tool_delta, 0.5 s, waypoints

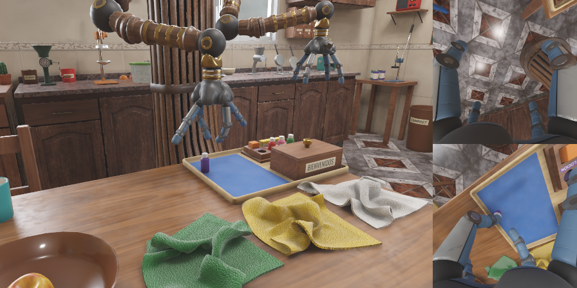R -11 267 919, 1 100 0, 69 -1 -72, 29, tips 0 -24 178, 146 0 158, 0 25 179, -146 0 158. L 458 130 1386, 0 100 0, -68 0 -73, 195, tips 0 110 179, 110 0 179, 0 -110 179, -110 0 179. Base. Camera 389, 0 30 95, 100 0 0

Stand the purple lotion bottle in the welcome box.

R467492526500500500501t500500500i499500501m500500500r500500500 L500500500500500500500
